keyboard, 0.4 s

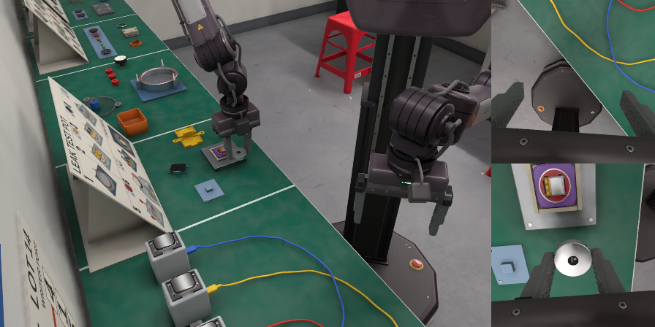R -54 652 859, 0 100 0, 89 0 46, 41. L 223 529 484, 0 100 0, -96 0 28, 110. Base. Camera 1517, -3 63 78, 100 5 0

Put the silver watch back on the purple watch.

R> a39 w52 q34 x9
